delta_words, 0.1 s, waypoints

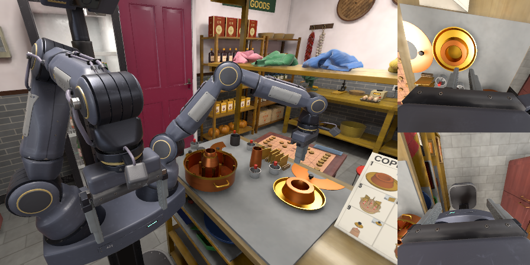R -123 286 269, 0 100 0, -79 0 -61, 110. L 393 399 658, -1 100 0, -80 0 -61, 24. Base. Camera 1458, 0 40 92, 100 1 0

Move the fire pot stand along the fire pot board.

R right 0 L right 39 down 87 away 18 tipaway 0 B500500500
